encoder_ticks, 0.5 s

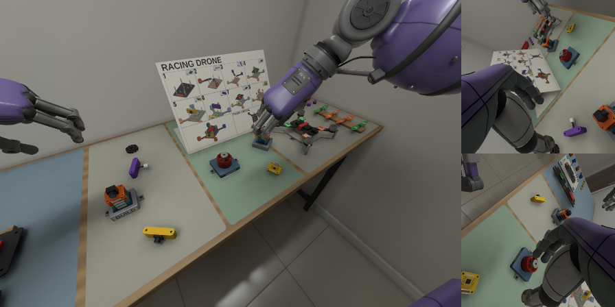R joints 140 72 -88 113 119 -73 -73, 467 -221 172, 41 -3 -91, -28 95 -15, 50, tips 15 14 124, 24 79 125, 7 79 125, -10 40 66. L joints 121 74 -62 120 104 -64 -36, 488 203 217, 44 1 -90, -22 97 -10, 50, tips 15 -14 124, 24 -79 125, 7 -79 125, -10 -40 66. Torso joints 316. Base. Head -18 43. Camera 194 -26 382, 70 -23 -68, -31 -95 0
3640,2863,1045,3336,3407,1213,1218,50,15,14,124,24,79,125,7,79,125,-10,40,66,3429,2886,1347,3414,3231,1319,1642,50,15,-14,124,24,-79,125,7,-79,125,-10,-40,66,316,0,0,2048,1843,2538

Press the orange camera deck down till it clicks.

done
